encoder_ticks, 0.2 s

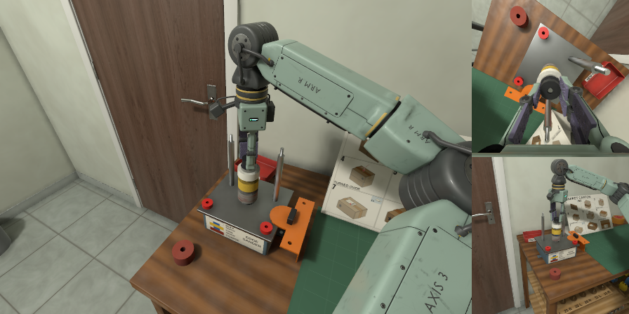R joints 32 110 -68 97 -67 108 -43, 660 165 230, 1 0 -100, 90 43 0, 33. Torso joints 618. Base. Head 22 35. Camera 238 32 544, 76 30 -58, 37 -93 0
2407,3299,1273,3149,1287,3278,1564,33,618,0,0,2048,2295,2451

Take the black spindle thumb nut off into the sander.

2405,3295,1275,3149,1285,3280,1224,30,619,0,0,2048,2294,2451
